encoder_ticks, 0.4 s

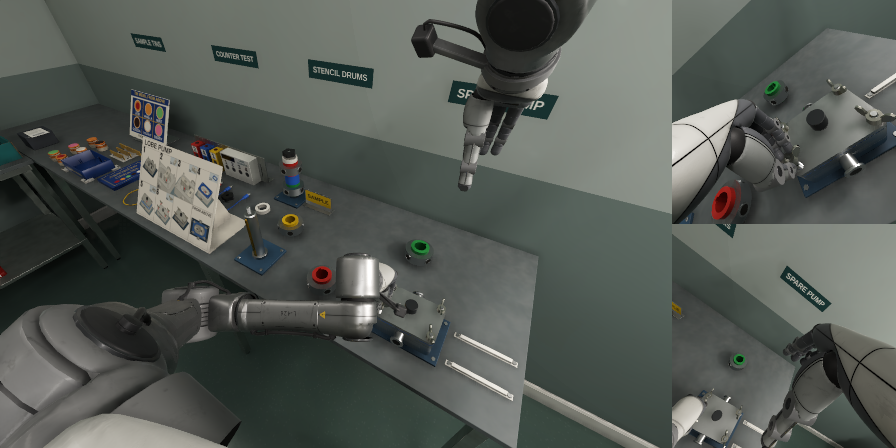R joints 113 36 -71 93 -100 91 -99, 558 74 508, 0 0 -100, 100 0 0, 104, tips 9 -10 133, 25 112 135, 7 113 135, -11 113 131. L joints 22 38 -51 128 8 -91 65, 522 161 114, -1 0 -100, -100 0 1, 10, tips 16 -37 133, 25 -65 135, 7 -63 135, -11 -47 60. Torso joints 853. Base. Head 31 41. Camera 128 45 720, 64 39 -66, 52 -85 0
3330,2456,1236,3103,911,3083,921,104,9,-10,133,25,112,135,7,113,135,-11,113,131,2298,2484,1472,3509,2143,1014,2786,10,16,-37,133,25,-65,135,7,-63,135,-11,-47,60,853,0,0,2048,2406,2517

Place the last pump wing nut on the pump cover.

3330,2456,1236,3103,911,3083,921,104,9,-10,133,25,112,135,7,113,135,-11,113,131,2293,2482,1468,3499,2135,1026,2786,0,11,-55,127,23,-54,130,6,-57,132,-11,-46,60,853,0,0,2048,2406,2517
